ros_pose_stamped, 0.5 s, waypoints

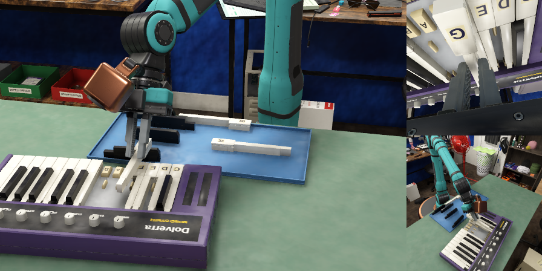R 697 -119 94, 53 8 -85, -15 99 0, 11. Camera 1556 345 660, -82 -31 -48, -35 94 -1
pose: {position: {x: 0.6971, y: -0.1186, z: 0.0935}, orientation: {x: -0.073, y: 0.958, z: 0.020, w: 0.276}}
gripper: {position: 0.0113}

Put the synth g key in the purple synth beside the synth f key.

pose: {position: {x: 0.7217, y: -0.1364, z: 0.0827}, orientation: {x: -0.100, y: 0.955, z: 0.028, w: 0.279}}
gripper: {position: 0.0000}
